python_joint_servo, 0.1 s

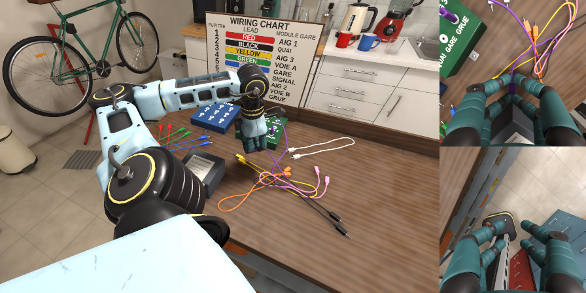R joints 116 72 -100 119 -75 99 -29, 396 -285 195, 0 0 -100, -23 -97 0, 25, tips 19 -20 131, 19 20 131, -19 20 131, -19 -20 131. L joints 114 106 -109 122 -94 89 -84, 356 440 102, 13 -2 -99, -19 -98 0, 0, tips 19 7 130, 19 -9 131, -19 -7 130, -19 3 128. Torso joints 676. Base. Head 66 44. Camera 85 76 531, 29 66 -69, 92 -40 0
right.servo_j([2.029, 1.255, -1.740, 2.078, -1.317, 1.734, -0.509])
right.gripper.move(0.025)
right.move_thumb(0.019, -0.020, 0.131)
right.move_index(0.019, 0.020, 0.131)
right.move_middle(-0.019, 0.020, 0.131)
right.move_ring(-0.019, -0.020, 0.131)
left.servo_j([1.996, 1.845, -1.909, 2.127, -1.642, 1.561, -1.468])
left.gripper.move(0.000)
left.move_thumb(0.019, 0.007, 0.130)
left.move_index(0.019, -0.009, 0.131)
left.move_middle(-0.019, -0.007, 0.130)
left.move_ring(-0.019, 0.003, 0.128)
torso.move(0.676)
base.move(0.000, 0.000, 0.000)
head.move(1.156, 0.760)

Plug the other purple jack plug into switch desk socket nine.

right.servo_j([2.029, 1.254, -1.740, 2.077, -1.317, 1.733, -0.508])
right.move_thumb(0.019, -0.021, 0.131)
right.move_index(0.019, 0.021, 0.130)
right.move_middle(-0.019, 0.021, 0.131)
right.move_ring(-0.019, -0.021, 0.131)
left.servo_j([2.058, 1.991, -1.768, 2.053, -1.640, 1.551, -1.546])
left.move_thumb(0.018, 0.002, 0.128)
left.move_index(0.019, -0.001, 0.128)
left.move_middle(-0.019, -0.001, 0.127)
left.move_ring(-0.019, 0.001, 0.127)
head.move(1.154, 0.760)
